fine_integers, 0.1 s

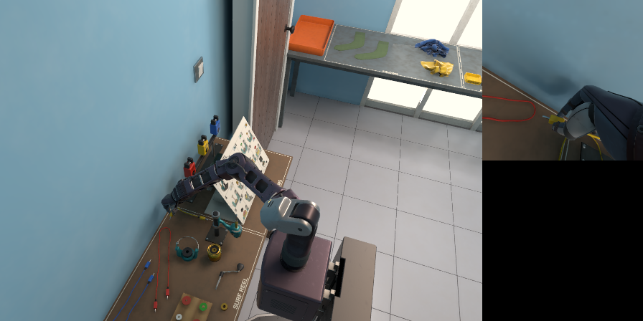R 595 -289 93, -10 6 -99, 98 -15 -10, 1, tips 13 29 104, 14 47 105, 5 38 53, -8 36 47, -18 35 43. Base. Camera 64 420 1373, 20 -64 -74, -95 -32 2
59460,-28865,9290,-23039,-19684,472,148,1286,2863,10449,1367,4748,10524,541,3794,5266,-815,3593,4655,-1837,3501,4301,0,0,0

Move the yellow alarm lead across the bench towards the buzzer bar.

59464,-29057,8095,-23057,-19700,440,0,1686,3763,10249,1467,3948,10224,538,3800,5238,-822,3586,4641,-1787,3418,4363,-11,11,1
